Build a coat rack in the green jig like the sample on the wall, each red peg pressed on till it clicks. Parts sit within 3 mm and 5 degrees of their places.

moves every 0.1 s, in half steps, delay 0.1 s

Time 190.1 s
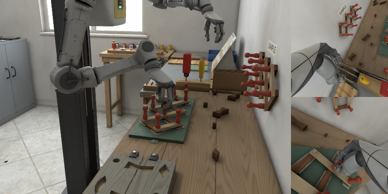C519 R520596494499600491561493421003t517540634i525559635m506561635r488547560e425567488 L589544608500600500440500580046t513480634i526418635m506419635r489457571e523493699

Rt497509497
Rt497510497i499495498
R497508499t497510497
R497514499t497509497
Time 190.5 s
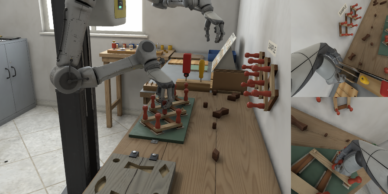C519 R520596494499600491561493421003t517540634i526559635m506561635r488547560e425567488 L589544608500600500440500580046t513480634i526418635m506419635r489457571e523493699

R499518498t497510497i499496499e501500493
R499518498t497510497
R497520499t497511497m500495498
R497520499t497510496m500495498
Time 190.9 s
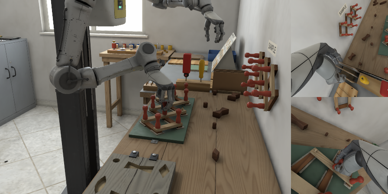C519 R520598494499600491561493421003t517541634i526559635m506561635r488547560e425567487 L589544608500600500440500580046t513480634i526418635m506419635r489457571e523493699

R497522499t497509497i499497499
R497524499t501510497i499496499
R496524497t501513496i499494498m500493498
Rt502517494i498492497m500491497
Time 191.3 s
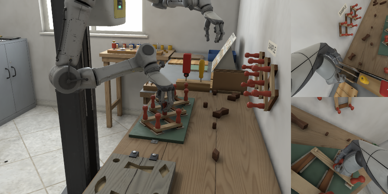C519 R520599494500600490560492421004t517540634i526559635m506562634r488547560e425567487 L589544608500600500440500580046t513480634i526418635m506419635r489457571e523493699

Rt502518493
R496518497t502517494
Rt501513496i498494498m500493497
R496510497t500504499i499498499m500497499
R496504497t500499500i501500500m500501500
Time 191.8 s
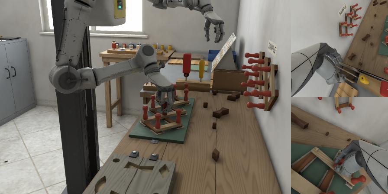C519 R520599495500600491561493421005t517540633i526559635m507563635r488547560e425567487 L589544608500600500440500580046t513480634i526418635m506419635r489457571e523493699

R498502496i500501500
Rt500499500m500501500
R496502497m500501500
Rt500498500i500503500m500503500
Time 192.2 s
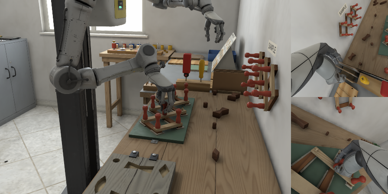C519 R520599494499600491561493421009t516537634i526561636m507564635r488547560e425567488 L589544608500600500440500580046t513480634i526418635m506419635r489457571e523493699

Rt499493500i500509499m500508500r500499503
R496500497t498488500i501515499m500511500r500499505
R497486499t498486500i499517499m500511500r500499506
R497470499i499511500m500509500r501499506
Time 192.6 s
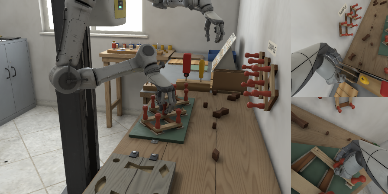C519 R520599494499600491561494421028t515529634i527572635m507573635r489545564e424567488 L589544608500600500440500580046t513480634i526418635m506419635r489457571e523493699

R499448498500496500500t499495500m500505500r501499505e515502494
R500430500500492500500t500499500i500500501r500498505e521504498
R505414513502488499500r500499503e528512531
R511406533502484499500e546518548
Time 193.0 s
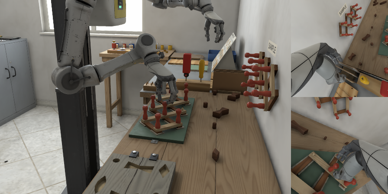C519 R520587495500600491564493423042t514522634i526580635m507580635r489544570e427567487 L589544608500600500440500580046t513480634i526418635m506419635r489457571e523493699

R520422564503480501500e568518547
R531448592503476501500e577516547
R540482610503474501500e567510548
R542508616503474501500e552506547
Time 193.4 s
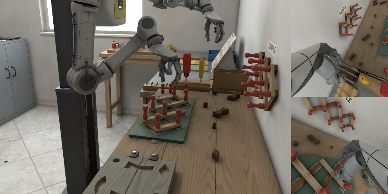C519 R526573511501600493575495434042t514522634i526579636m507580635r489544571e439571498 L589544608500600500440500580046t513480634i526418635m506419635r489457571e523493699

R541520614504472500500e543502543
R541522614504470500500e542502541
R542524616505470502500e546498539
R541524619507470501500e556498529
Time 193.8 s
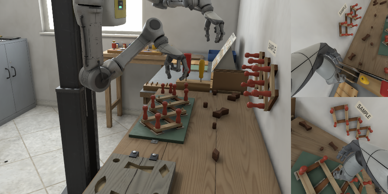C519 R535577536501600495587496451042t514522634i526579636m507580635r489544571e449572507 L589544608500600500440500580046t513480634i526418635m506419635r489457571e523493699

R543524618507472501500e576496507
R542524616504472500500e596492494
R541524614504474500500e607484493
R540524608505476502500e613478494
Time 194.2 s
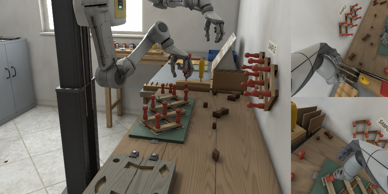C519 R543581558501600497595498468042t514522634i526579636m507580635r489544571e465570511 L589544608500600500439500580046t513480634i526418635m506419635r489457571e523493699

R535524599505480502500e611470495
R531524588505484502500e606464498
R524526571504488500500e589464498
R520526555504490500500e574468499
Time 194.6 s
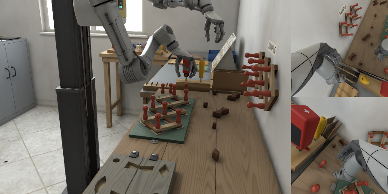C519 R551586580501600498598499482042t514522634i526579636m507580635r489544571e488564511 L589544608500600500440500580046t513480634i526418635m506419635r489457571e523493699

R513526534e554474496
R507524517503498501500e529486498
R501516506
hold
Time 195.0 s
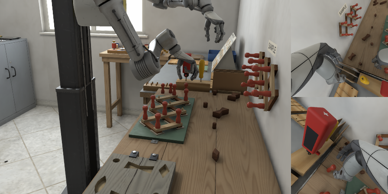C519 R554592589501600499599499487042t514522634i526579636m507580635r489544571e499559511 L589544608500600500440500580046t513480634i526418635m506419635r489457571e523493699

hold
hold
R498520496t500501500i500498500m500498500
R498542496501500502500t501504500i500494500m500495500
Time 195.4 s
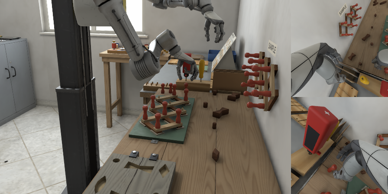C519 R554593589501600500599499487042t514522634i526579636m507580635r489544571e499559511 L589544608500600500440500580046t513480634i526418635m506419635r489457571e523493699

R496548497t501507501i500491500m500492500
R497542499t502510501i500490500m500490500
R499530498t502510500i500489500m500489500
R498516496t502511500i500494500m500489500
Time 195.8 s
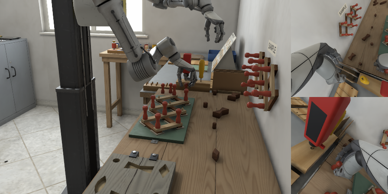C519 R554603589500600500599500487023t515530635i526569636m507570635r489544571e497561510 L589544608500600500440500580046t513480634i526418635m506419635r489457571e523493699

R496506497t501504500i500494500m500495500
Rt501504500m500496500
R499498498i500498499
Rt501506498i499497499m500496499r500500499
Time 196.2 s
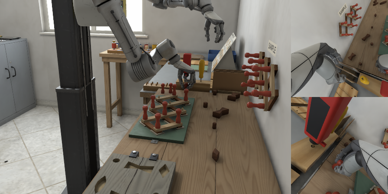C519 R554604589500600500599500487008t516537634i526562636m507562636r489544571e496561510 L589544608500600500440500580046t513480634i526418635m506419635r489457571e523493699

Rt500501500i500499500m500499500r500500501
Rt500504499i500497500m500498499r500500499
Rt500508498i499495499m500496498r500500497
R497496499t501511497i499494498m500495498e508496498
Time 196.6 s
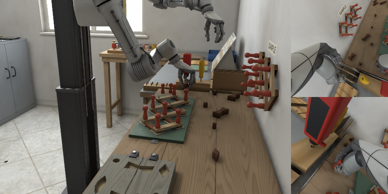C519 R554604589500600500599500487006t517539634i526561636m507561635r489544571e496561510 L589544608500600500440500580046t513480634i526418635m506419635r489457571e523493699

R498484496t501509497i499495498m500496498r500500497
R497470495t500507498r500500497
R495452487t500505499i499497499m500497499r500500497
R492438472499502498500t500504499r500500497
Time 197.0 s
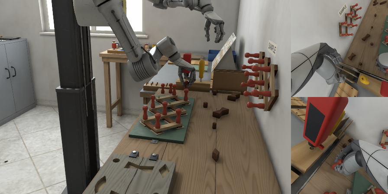C519 R554601589500600500599500487004t517540634i526560635m507560635r489544567e497561510 L589544608500600500440500580046t513480634i526418635m506419635r489457571e523493699

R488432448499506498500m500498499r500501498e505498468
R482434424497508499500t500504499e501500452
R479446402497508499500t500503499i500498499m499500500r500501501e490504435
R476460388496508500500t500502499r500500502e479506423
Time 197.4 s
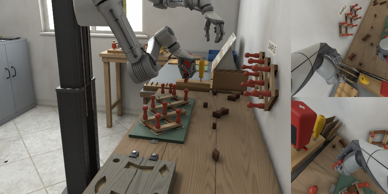C519 R552586576501600500598499483005t517539634i526561636m507559635r489544564e497561502 L589544608500600500440500580046t513480634i526418635m506419635r489457571e523493699

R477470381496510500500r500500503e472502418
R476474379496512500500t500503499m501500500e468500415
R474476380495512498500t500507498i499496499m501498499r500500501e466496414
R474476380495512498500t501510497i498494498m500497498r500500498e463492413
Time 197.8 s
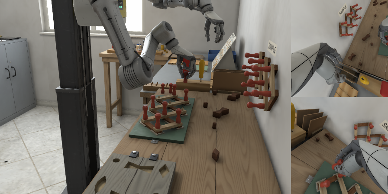C519 R547580551502600498597498475006t517539634i526561635m507560635r489545567e491561485 L589544607500600500440500580046t513480634i526418635m506419635r489457571e523493699

R476476379495512498500t501510497r500500497e460486412
R474480380496510500500t500509497m500497499e455482411
R474488380496510500500t500509497r500501497e448476410
R478502387496510500500t500510497r500501497e441472411
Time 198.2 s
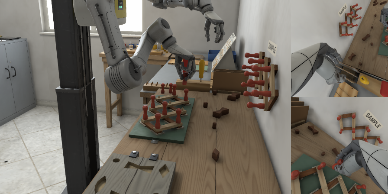C519 R543575526502600495595496468004t517540634i526561635m507559635r489545564e482559465 L589544608500600500440500580046t513480634i526418635m506419635r489457571e523493699

R481528406497508499500t500509497e438474426
R484550432497506499500t500509497r500501498e441480445
R489558458497506499500t500508498m500498499e456488469
R495554478t500507498i499495498
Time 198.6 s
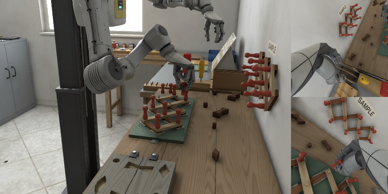C519 R540582507502600493593495463004t517540634i526561635m507559635r489546561e469554449 L589544607500600500440500580046t513480634i526418635m506419635r489457571e523493699

R497544490t500507498
R496532497t500507498i499496499m500499500
R497516499t500506498r500500501
Rt500506499
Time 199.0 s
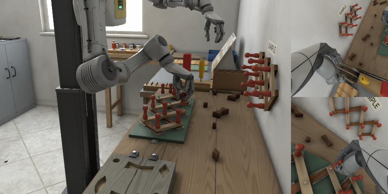C519 R539591506502600493592495462005t517540634i526561635m507560635r489546560e464553447 L589544608500600500440500580046t513480634i526418635m506419635r489457571e523493699

Rt500505499r500499502
Rt500503499i499497499m499500500r500499502
R497500499t499502499r500499503
R496504497503500494500t499502499i500498499r500499503
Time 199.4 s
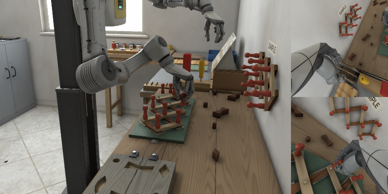C519 R539591506502600493592495462005t517539634i526561636m507560635r489546562e463553448 L589544607500600500440500580046t513480634i526418635m506419635r489457571e523493699

R495508496506502490500t499502499m501500500r500499503
R494508494505502493500t499503499r500499503
R496508497t500505499i499497499
R497510499t500506499m500499499r499500500
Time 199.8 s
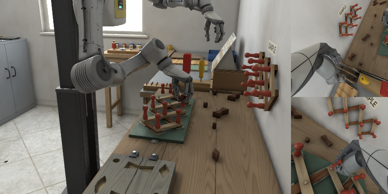C519 R539593505507600496592492461006t517539634i526561635m507560635r489544567e460553446 L589544607500600500440500580046t513480634i526418635m506419635r489457571e523493699

R498510501t500506499i499496499m499498499r500501498
R498510501t500505499
R497510499t499503499i499497499m500499500
R497508499t499503499
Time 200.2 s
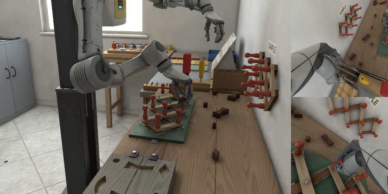C519 R539595505507600496592492461005t517539634i526561635m506560635r489545565e459553447 L589544608500600500440500580046t513480634i526418635m506419635r489457571e523493699

Rt499502499
Rt499502499r500499501
Rt499502500i500498500r500499502
R497502499t499503499
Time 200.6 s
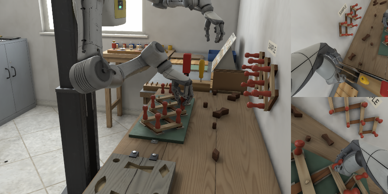C519 R539596505507600496592492461006t517538634i525560635m507560635r489544566e459553447 L589544607500600500440500580046t513480634i526418635m506419635r489457571e523493699

R497508499t500505499i500497499e506496494
R498512501t499504499i499498499e505498497
R498516501t499502499
R496518502t499502499
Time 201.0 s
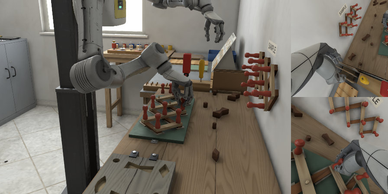C519 R539597505507600496592492461006t517539634i526561636m507561635r489544567e459553446 L589544607500600500440500580046t513480634i526418635m506419635r489457571e523493699

R496520502t499502500m500499500r500500501
R497520499t500505499
R497522499t501511497i499495498m500497499r500500499
R495522498t501510497r500500497
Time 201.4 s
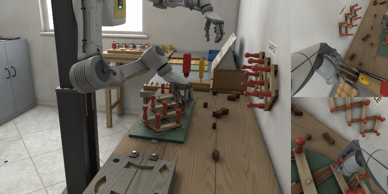C519 R539600506507600496592491461009t516536635i526562636m507561636r489544568e459553447 L589544608500600500440500580046t513480634i526418635m506419635r489457571e523493699

R496518500t501509498i500496499m500498500
R496516500t501511497i499495499m500498500r500501497
Rt502514496i498492498m500493497
Rt501512497r500501497
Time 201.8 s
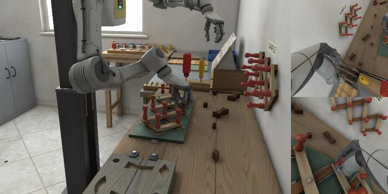C519 R539601506507600496592492461010t516536635i527563636m507563636r489544564e458554447 L589544608500600500440500580046t513480634i526418635m506419635r489457571e523493699

Rt501508498i499495498m500495498r500500498
R497504499t500503499i500498499m500499499r500500501
R497502499t500499500i500501500m500501500
R497500499
Rt500499500i500501500m500501500
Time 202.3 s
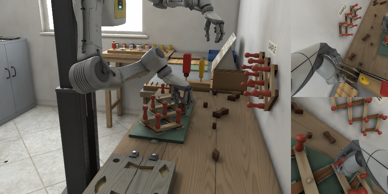C519 R539601506507600496592492461012t516536635i527564636m507564636r489545564e458554447 L589544607500600500440500580046t513480634i526418635m506419635r489457571e523493699

Rt500499500i500501500m500501500
R497498499t499497500i500503500m500503500
R497486499t499493499i499507499m499508499r500499502
R497472499t499492499i499509499m499509499r500499505
R497472499t499496499i499506499m500506499r500499505
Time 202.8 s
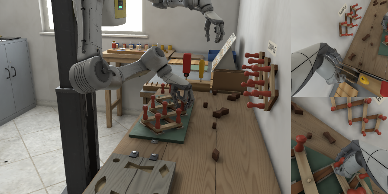C519 R539600506507600496592492461022t515531634i526569636m507569636r489544565e458554447 L589544607500600500440500580046t513480634i526418635m506419635r489457571e523493699

R499482498t500499500r500499504
R500490500r500500503e511496494
Ri500499500m500499500r500500502
hold
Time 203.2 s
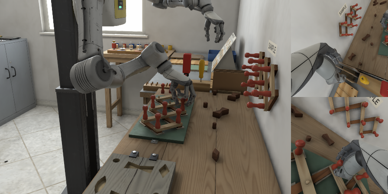C519 R539596506507600496592492461029t515528634i526573635m507573635r489544570e459553447 L589544608500600500440500580046t513480634i526418635m506419635r489457571e523493699

hold
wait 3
R498500501
hold
R497500499
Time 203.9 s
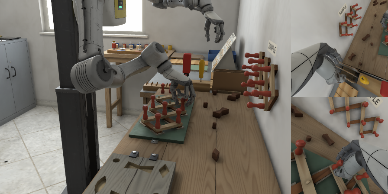C519 R539596506507600496592492461028t515528634i526572635m507573635r489544571e459553447 L589544607500600500440500580046t513480634i526418635m506419635r489457571e523493699

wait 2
Rt500503500i500498500m500497500
Rt501506500i500494500m500493500
Rt501509500i500491500m500491500
Rt501509500m500495500
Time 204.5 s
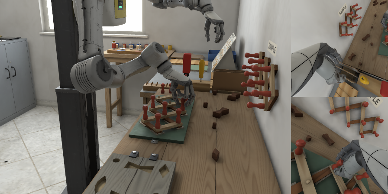C519 R539597506507600496592492461020t516532634i526569635m507568635r489544571e459553447 L589544607500600500440500580046t513480634i526418635m506419635r489457571e523493699

Rt501503500m500495500
Rt501503500i500497500
Rt500505499m500497499
Rt501513496i499494498m500494497r500500497
